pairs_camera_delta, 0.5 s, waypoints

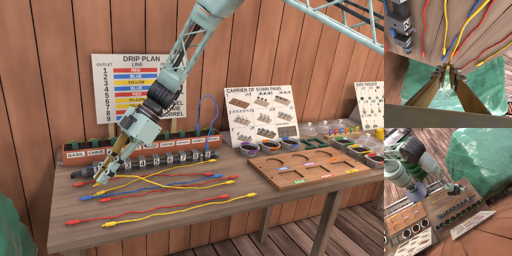R -294 157 912, -58 81 -9, 63 38 -68, 11. Base. Camera 602, 6 -92 -38

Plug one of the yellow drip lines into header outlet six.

position x=+53 y=-31 z=+48 rotation rx=+25.5 ry=-8.1 rz=-21.8 grip=-11 | base forward=+0 left=+0 turn_left=+0.0
